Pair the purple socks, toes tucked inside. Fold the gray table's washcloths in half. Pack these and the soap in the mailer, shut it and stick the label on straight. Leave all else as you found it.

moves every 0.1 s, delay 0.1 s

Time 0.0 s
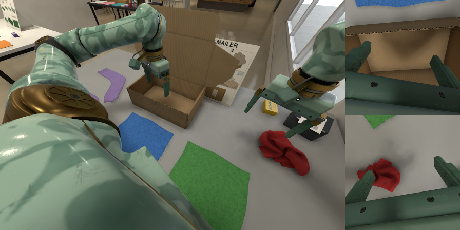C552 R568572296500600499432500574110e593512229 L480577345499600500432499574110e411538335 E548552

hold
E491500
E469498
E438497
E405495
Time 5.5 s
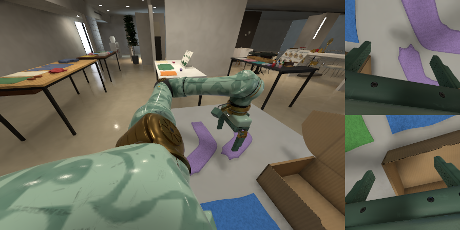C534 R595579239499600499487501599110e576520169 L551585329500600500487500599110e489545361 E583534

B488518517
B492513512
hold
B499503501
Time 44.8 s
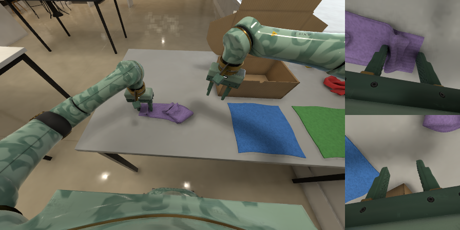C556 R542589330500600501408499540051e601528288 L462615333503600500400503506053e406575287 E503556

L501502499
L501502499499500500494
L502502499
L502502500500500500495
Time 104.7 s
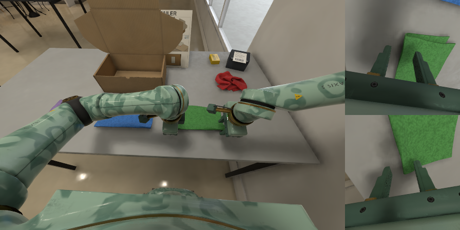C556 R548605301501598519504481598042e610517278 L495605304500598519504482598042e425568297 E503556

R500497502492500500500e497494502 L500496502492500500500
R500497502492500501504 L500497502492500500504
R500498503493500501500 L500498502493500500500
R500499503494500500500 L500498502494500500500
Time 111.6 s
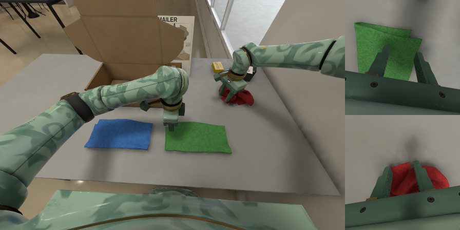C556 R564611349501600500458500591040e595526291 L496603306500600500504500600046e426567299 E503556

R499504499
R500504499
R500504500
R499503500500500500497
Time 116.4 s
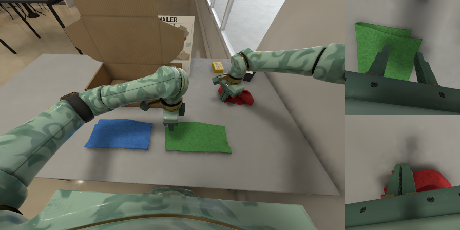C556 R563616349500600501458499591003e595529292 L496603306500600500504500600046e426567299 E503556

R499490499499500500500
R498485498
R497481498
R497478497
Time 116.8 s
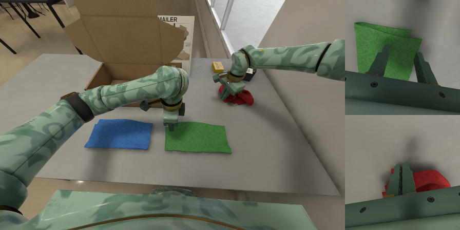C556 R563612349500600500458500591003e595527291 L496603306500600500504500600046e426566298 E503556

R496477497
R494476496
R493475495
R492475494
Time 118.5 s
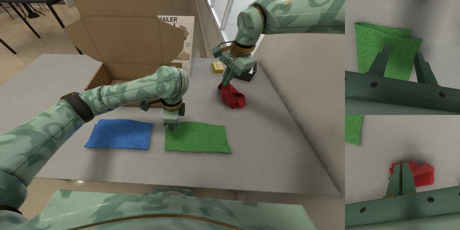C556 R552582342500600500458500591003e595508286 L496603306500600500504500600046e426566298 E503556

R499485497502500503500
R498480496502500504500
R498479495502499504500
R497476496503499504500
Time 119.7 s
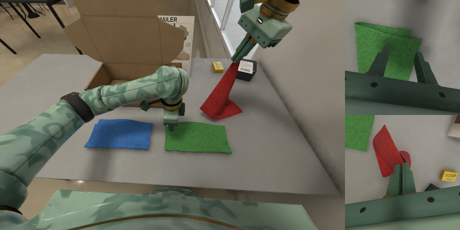C556 R549552338481597513460480589003e605499274 L496604306500600500504500600046e426567298 E503556

R495468496506500509500
R495469497506500509500
R495470498506500508500
R495470498506500508500
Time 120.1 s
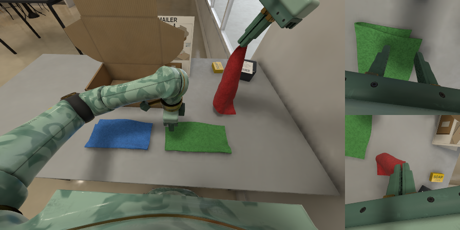C556 R547538336468593520463468587003e609498269 L496604306500600500504500600046e426567298 E503556

R495472497505500508500
R496475497504500508500
R496476498504500507500
R496479499504500506500
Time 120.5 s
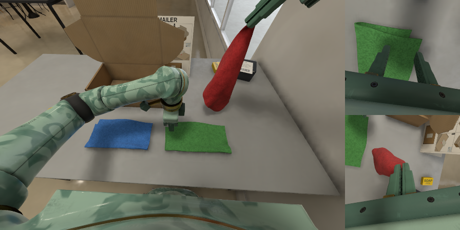C556 R545526335458586527468458585003e612497266 L496604306500600500504500600046e426567298 E503556

R496483498504500505500
R498490499
hold
hold
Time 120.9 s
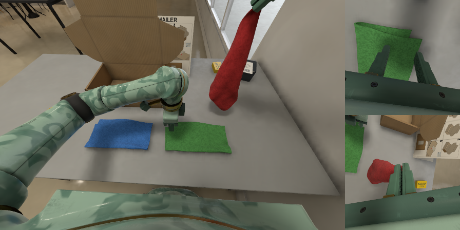C556 R543519335452582531471452582003e613497265 L496604306500600500504500600046e426567298 E503556

hold
hold
hold
hold
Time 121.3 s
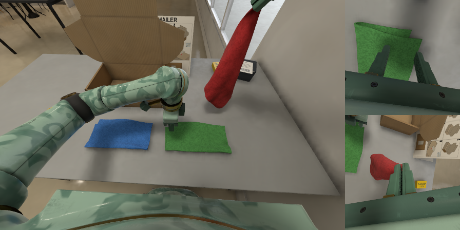C556 R543519335452582531471452582003e613497265 L496604306500600500504500600046e426567298 E503556

hold
hold
hold
hold
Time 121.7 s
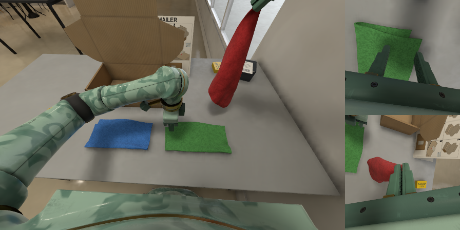C556 R543519335452582531471452583003e613497265 L496604306500600500504500600046e426567298 E503556

hold
R500499499
hold
hold
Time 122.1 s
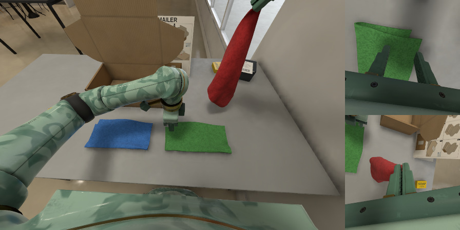C556 R543519335452582531471452583003e613497265 L496604306500600500504500600046e426567298 E503556

hold
hold
hold
hold
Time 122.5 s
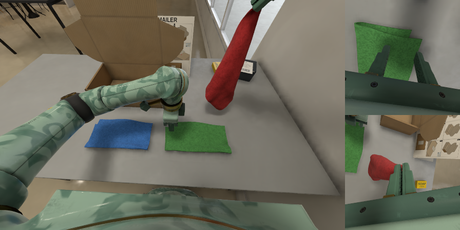C556 R543519335452582531471452583003e613497265 L496604306500600500504500600046e426567298 E503556

hold
hold
hold
hold
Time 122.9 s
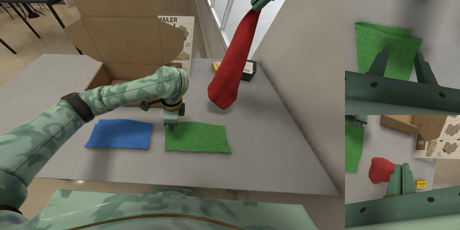C556 R543519335452582531471452583003e613497265 L496604306500600500504500600046e426567298 E503556

hold
hold
hold
hold
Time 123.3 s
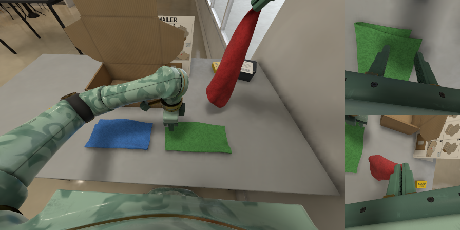C556 R543519335452582531471452583003e613497265 L496604306500600500504500600046e426567298 E503556

hold
hold
hold
hold
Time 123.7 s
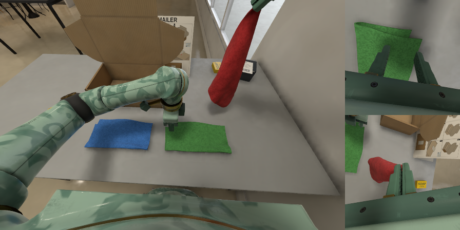C556 R543519335452582531471452583003e613497265 L496604306500600500504500600046e426567298 E503556

hold
hold
hold
hold
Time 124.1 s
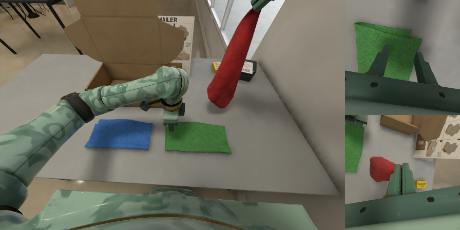C556 R543519335452582531471452583003e613497265 L496604306500600500504500600046e426567298 E503556

hold
hold
hold
hold
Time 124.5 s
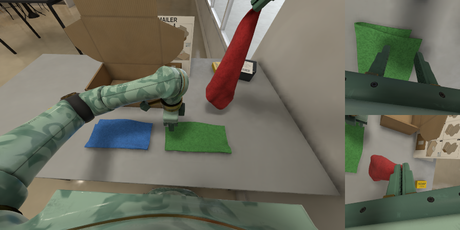C556 R543519335452582531471452583003e613497265 L496604306500600500504500600046e426567298 E503556

hold
hold
hold
hold
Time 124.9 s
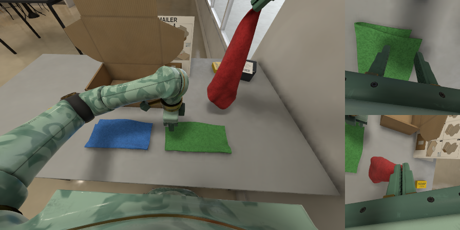C556 R543519335452582531471452583003e613497265 L496604306500600500504500600046e426567298 E503556

hold
hold
hold
hold
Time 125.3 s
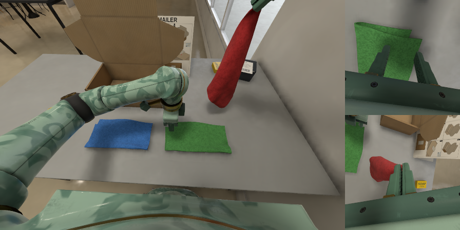C556 R543519335452582531471452583003e613497265 L496604306500600500504500600046e426567298 E503556

hold
hold
hold
hold
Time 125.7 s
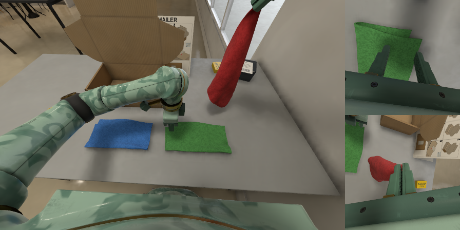C556 R543519335452582531471452583003e613497265 L496604306500600500504500600046e426567298 E503556

hold
hold
hold
hold
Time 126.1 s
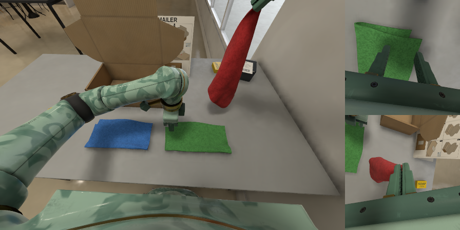C556 R543519335452582531471452583003e613497265 L496604306500600500504500600046e426567298 E503556

hold
hold
hold
hold
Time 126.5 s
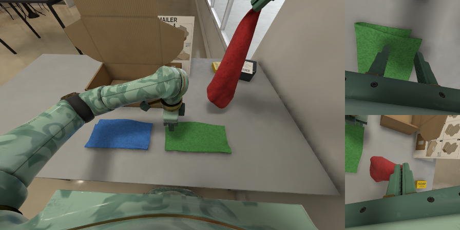C556 R543519335452582531471452583003e613497265 L496604306500600500504500600046e426567298 E503556

hold
hold
hold
hold
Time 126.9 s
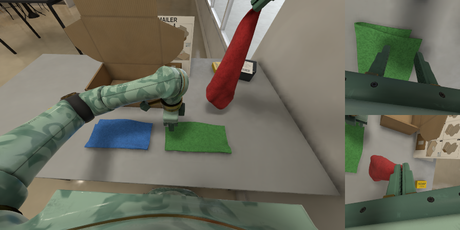C556 R543519335452582531471452583003e613497265 L496604306500600500504500600046e426567298 E503556

hold
hold
hold
hold
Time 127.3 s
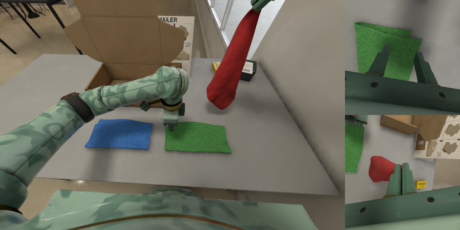C556 R543519335452582531471452583003e613497265 L496604306500600500504500600046e426567298 E503556

hold
hold
hold
hold
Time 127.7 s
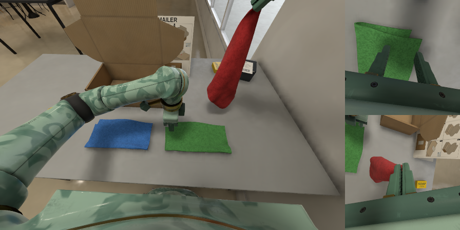C556 R543519335452582531471452583003e613497265 L496604306500600500504500600046e426567298 E503556

hold
hold
hold
R500496499501500500500 L500496499e497486504
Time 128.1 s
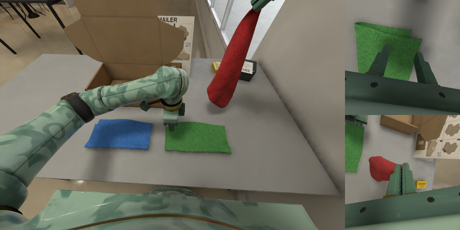C556 R543519335452582531471452583003e613497265 L496604306500600500504500600046e426567298 E503556

R500489498e500498502 L500489499e494464508
R500480497e499495504 L500481499501500500500e494450506
R500475497e498489503 L500475499e496446503
R500473498e496486502 L500473499e497448501
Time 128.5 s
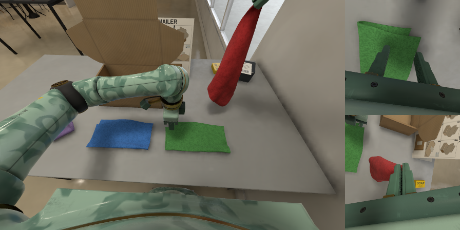C556 R543518336452582531470451582003e613499267 L496603307500600501504499600046e425557302 E503556

R500477500e496486502 L499477499e498458498
R499480501501500500500e497485501 L500479500e499465496
R499480500e497484500 L500479500e500466496
R500480499e497485500 L500480499e500468496
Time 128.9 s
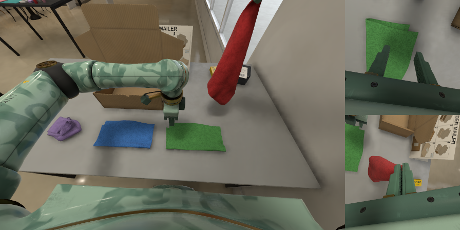C556 R544516340452582532470451582003e611502271 L496601311500600501504499600046e424546306 E503556

R500482500e497486500 L500482499e501471496
R500483501e497487501 L500483500e501471496
R500487501500500500500e498489501 L500487500499500500500e501473496
R500494501e499494502 L500493500e502480496
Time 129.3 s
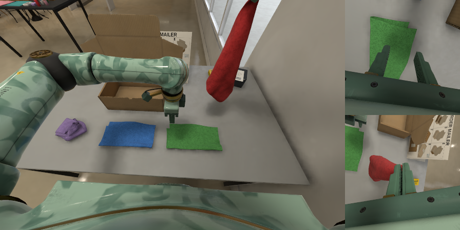C556 R544517344452582532470451582003e610504275 L496602315500600501504499600046e425541307 E503556

Le500491498
hold
hold
R500498499500500501500
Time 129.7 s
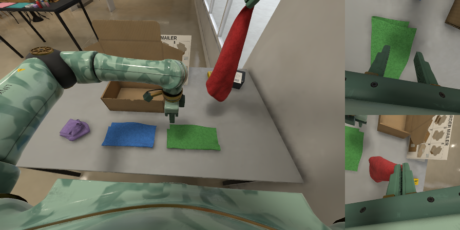C556 R544520346452582532470451582003e610507277 L496605316500600500504500600046e425540308 E503556

hold
R500498499 B498502500
B494509500
B487518500
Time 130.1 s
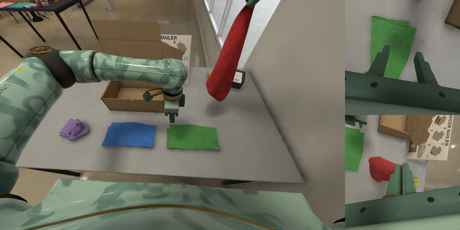C556 R544520345452582531471451582003e610507277 L496604316500600500504500600046e425540308 E503556

B481527500
B477533501
B475536501
B474536500
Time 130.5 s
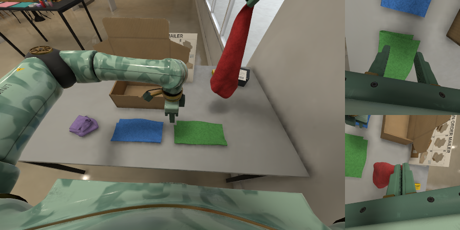C556 R544519345452582531470451582003e610507277 L496604316500600500504500600046e425540308 E503556

B476534500
B480529501
B484522501
B491513500
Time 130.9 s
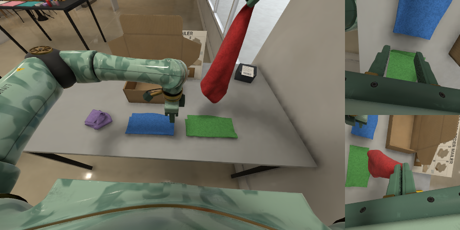C556 R544519345452582531470451582003e610507277 L496604316500600500504500600046e426540308 E503556

B497506500
B500506500
B500511500
B500518500
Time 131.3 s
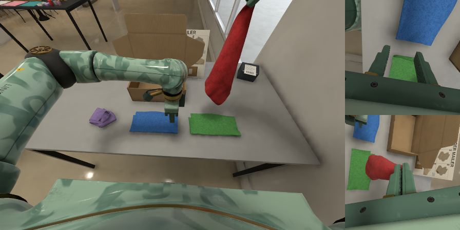C556 R544519345451582531471451582003e609507277 L496604316500600500504500600046e424540308 E503556

B500525500
B500532500
B500538500
B500542499
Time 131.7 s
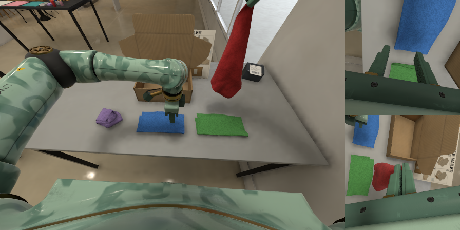C556 R544519345452582531471451582003e610507277 L496604316500600500504500600046e425540308 E503556

B500547500
B500552500
B500556500
B500559500
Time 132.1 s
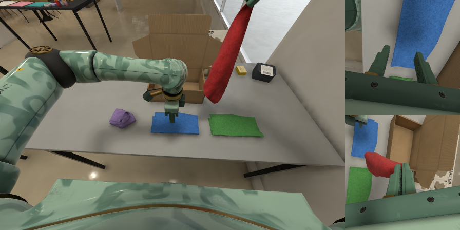C556 R544519345452582531471451582003e610507277 L496604316500600500504500600046e425540308 E503556

B501561500
B500562500
B500563499
B500564499
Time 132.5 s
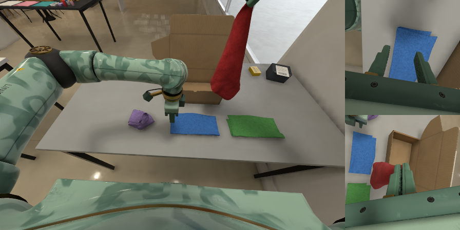C556 R544519345452582531471451582003e610507277 L496604316500600500504500600046e425540308 E503556

B500563500
B500561500
B500559500
B500556500
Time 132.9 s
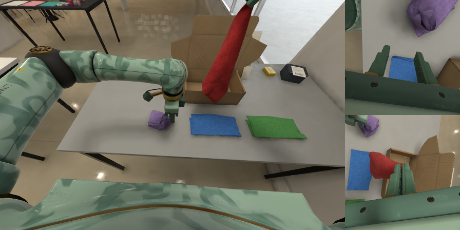C556 R544519345452582531470451582003e610507277 L496604316500600500504500600046e425540308 E503556

B500553500
B500549500
B500544500
B500538500
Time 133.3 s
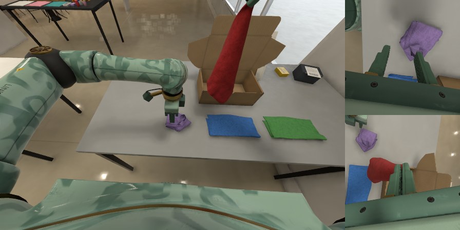C556 R544519345452582531470451582003e610507277 L496604316500600500504500600046e426540308 E503556

B500533500
B500527500
B500520500
B500514500
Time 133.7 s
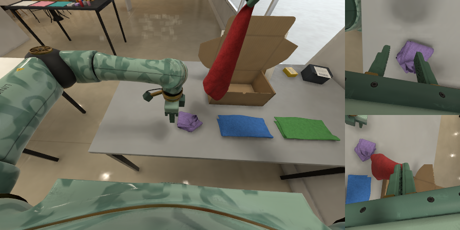C556 R544519345452582531470451582003e610507277 L496604316500600500504500600046e426540308 E503556

B500507500
hold
hold
hold
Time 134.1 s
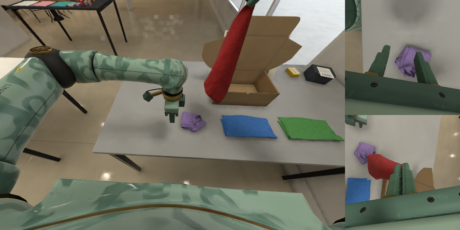C556 R544519345452582531470451582003e610507277 L496604316500600500504500600046e425540308 E503556

R498500500499503501500 L497499499500499499500
R497500500497506502500 L495498499501498498500
R497500500496508502500 L495497499501498498500
R497500500496508503500 L496497499501498499500
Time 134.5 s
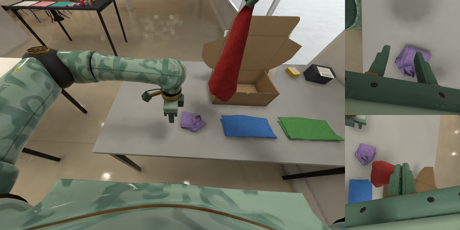C556 R543519346452582531475453584003e610507277 L495604316502600500503500600046e423540308 E503556

R497500500495509503500 L495497499501497498500
R498501500495510503500 L494497499502497498497
R497501500495510503500 L493496498502498498500
R497501500494510504500 L493496499501497498500
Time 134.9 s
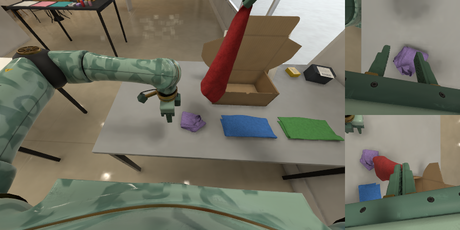C556 R542520346453582532489459590003e609507278 L493603316504600503499497600043e419539307 E503556

R496501501493511504500 L494496499501497497500
R496501501493512504500 L493497499501497497500
R496501501494512503500 L492497498502497498500
R496501501494512504500 L493496498502496498500
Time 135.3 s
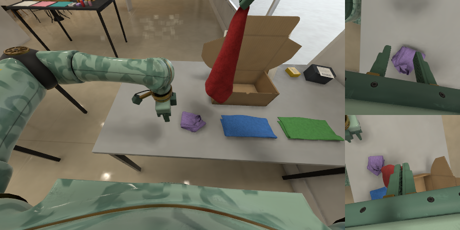C556 R541521346454583531507468595003e608507279 L490601315508600505494495600043e414539306 E503556

R496501501493513504500 L493495499502496497500
R496501501492514504500 L493496499502496497497
R495501501492514504500 L493496499501496497500
R495502501493514505500 L493496499501497497500
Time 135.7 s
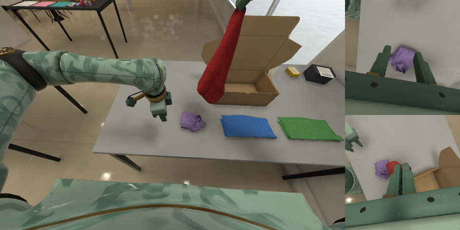C556 R539521347455584531527479594003e606506280 L487600315512599509488493599041e409539304 E503556

R495502501492514505500 L492496499502496497500
R495501501492514505500 L492496499502496497500
R495501501492515504500 L492495499502496497500
R494502501492515504500 L493496499502496496500
